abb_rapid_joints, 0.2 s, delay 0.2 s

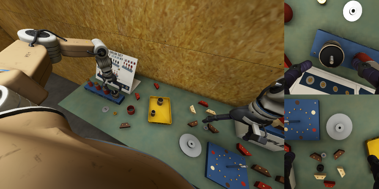R joints 107 28 -98 112 -84 14 84, 356 -201 262, 0 0 -100, 0 100 0, 126, tips 0 -74 146, 0 74 147. L joints 91 54 -112 82 -70 4 52, 396 444 123, -1 0 -100, -40 92 0, 69, tips 0 43 144, 0 -43 145. Torso joints 641. Base. Head 28 51. Camera 84 37 654, 55 29 -78, 47 -88 0
T_ROB_R: MoveAbsJ [107.1,28.0,-98.1,112.0,-84.3,13.7,83.6], vmax, fine, tool0;
T_ROB_R: g_MoveTo 126.1;
T_ROB_R: Set_thumb [0.0,-74.4,146.1];
T_ROB_R: Set_index [0.0,73.7,146.7];
T_ROB_L: MoveAbsJ [91.3,54.2,-111.6,82.4,-69.6,3.6,52.1], vmax, fine, tool0;
T_ROB_L: g_MoveTo 69.1;
T_ROB_L: Set_thumb [0.0,43.0,144.2];
T_ROB_L: Set_index [0.0,-42.7,144.7];
Set_torso [640.6];
Set_base [0.0,0.0,0.0];
Set_head [27.9,51.5];

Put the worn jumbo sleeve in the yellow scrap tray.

T_ROB_R: MoveAbsJ [107.1,28.0,-98.1,111.9,-84.3,13.8,83.5], vmax, fine, tool0;
T_ROB_L: MoveAbsJ [84.1,51.9,-112.1,77.6,-62.7,1.9,50.3], vmax, fine, tool0;
T_ROB_L: g_MoveTo 69.0;
T_ROB_L: Set_thumb [0.0,42.2,143.8];
T_ROB_L: Set_index [0.0,-42.6,144.7];
